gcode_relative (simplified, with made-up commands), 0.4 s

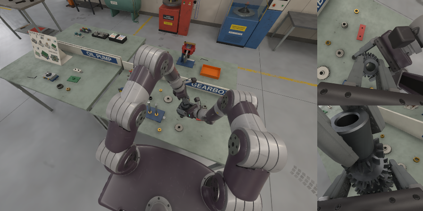R 513 2 1092, 47 68 -57, 82 -57 -1, 81. L 512 -2 1186, 11 -48 -87, -97 -25 1, 29. Base. Camera 15 21 1828, 52 17 -84, 31 -95 0

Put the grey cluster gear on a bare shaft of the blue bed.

T1 G91 G1 X-0.2 Y0.7 Z0.1 A0.0 B0.0 C0.0 S70.4
T2 G91 G1 X-0.2 Y0.7 Z0.1 A0.0 B0.0 C0.0 S18.9
M100 (base) -6.7 17.4 12.5
